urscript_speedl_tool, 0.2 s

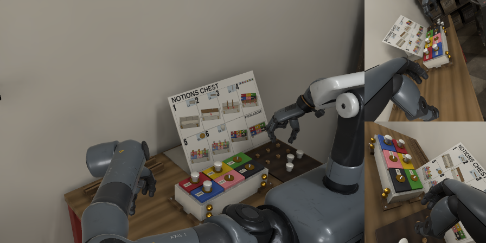R 347 778 1226, 1 100 1, -97 1 23, 40, tips 17 19 123, 26 75 125, 6 75 125, -13 40 67. L -113 727 845, 0 100 1, -43 0 -90, 66, tips 17 -6 124, 27 -88 125, 6 -88 125, -13 -40 67. Base. Camera 936, 0 50 87, 100 0 0

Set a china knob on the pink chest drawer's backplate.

speedl(in_tool([-0.094, -0.149, 0.071, -0.04, 0.02, -0.84]), a=5) # right
rq_move(148) # right
set_thumb([0.000, 0.000, 0.000]) # right
set_index([0.000, 0.000, 0.000]) # right
set_middle([0.000, 0.000, 0.000]) # right
set_ring([0.000, 0.000, 0.000]) # right
speedl(in_tool([0.000, 0.000, 0.000, 0.00, 0.00, 0.00]), a=5) # left
rq_move(80) # left
set_thumb([0.000, 0.000, 0.000]) # left
set_index([0.000, 0.000, 0.000]) # left
set_middle([0.000, 0.000, 0.000]) # left
set_ring([0.000, 0.000, 0.000]) # left
set_base([0.000, 0.000, 0.00])
